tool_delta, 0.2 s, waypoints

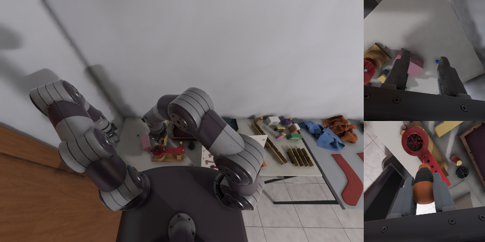R -123 657 313, 0 100 1, 43 -1 90, 29. L -420 712 348, 1 100 -1, -68 1 74, 46. Base. Head 0 56. Camera 1729, 0 83 56, 100 0 0

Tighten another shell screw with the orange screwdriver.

R500499496500500486489 L500500500 B500500500
